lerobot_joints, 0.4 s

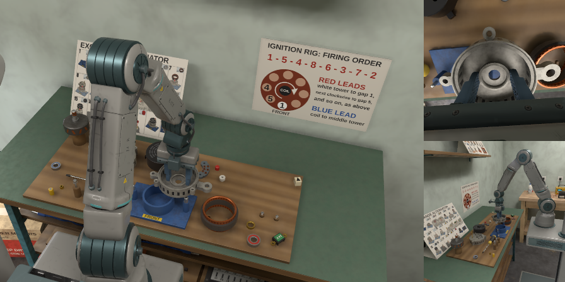R joints -11 22 -17 128 12 31 -15, 442 -24 123, 0 0 -100, 0 -100 0, 50. Torso joints 589. Base. Camera -416 -314 1087, 73 17 -67, 26 -96 4
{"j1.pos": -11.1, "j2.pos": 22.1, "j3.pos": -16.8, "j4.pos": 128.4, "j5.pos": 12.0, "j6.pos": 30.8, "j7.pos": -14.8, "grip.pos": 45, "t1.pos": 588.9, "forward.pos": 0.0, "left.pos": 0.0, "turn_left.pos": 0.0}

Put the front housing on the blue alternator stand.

{"j1.pos": -18.3, "j2.pos": 19.2, "j3.pos": -16.5, "j4.pos": 132.7, "j5.pos": 10.9, "j6.pos": 29.4, "j7.pos": -6.8, "grip.pos": 35, "t1.pos": 589.1, "forward.pos": 0.0, "left.pos": 0.0, "turn_left.pos": 0.0}
